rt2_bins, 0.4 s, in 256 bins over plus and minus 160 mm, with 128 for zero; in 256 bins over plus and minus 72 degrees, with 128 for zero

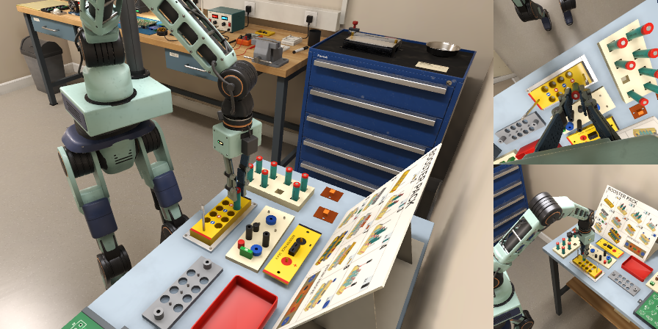R 526 90 932, 0 0 -100, -4 100 0, 17. Base. Camera 1076 -354 1488, -63 54 -56, 64 77 3

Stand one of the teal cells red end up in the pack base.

0 128 128 120 128 128 128 239 128 128 128
